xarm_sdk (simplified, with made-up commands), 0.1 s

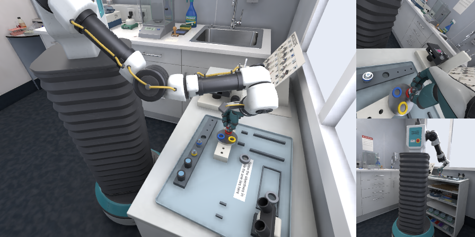R 491 -316 896, -1 2 -100, -5 100 2, 14, tips 15 33 124, 24 61 125, 6 62 125, -10 43 56, -22 42 51. Base. Camera 224 -801 1382, 11 76 -65, 99 -16 -3
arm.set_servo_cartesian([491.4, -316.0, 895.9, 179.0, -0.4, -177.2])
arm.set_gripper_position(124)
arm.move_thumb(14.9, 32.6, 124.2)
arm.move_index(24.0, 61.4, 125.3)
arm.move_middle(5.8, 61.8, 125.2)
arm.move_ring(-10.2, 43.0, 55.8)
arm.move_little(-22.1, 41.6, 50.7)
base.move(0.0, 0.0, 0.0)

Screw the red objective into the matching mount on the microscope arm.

arm.set_servo_cartesian([492.4, -317.8, 890.9, 177.9, -0.9, -177.2])
arm.set_gripper_position(5)
arm.move_thumb(15.2, 39.8, 122.2)
arm.move_index(23.3, 57.3, 124.2)
arm.move_middle(5.7, 58.5, 123.9)
arm.move_ring(-10.6, 42.5, 56.3)
arm.move_little(-21.7, 41.6, 50.7)
base.move(0.0, -0.1, 0.0)
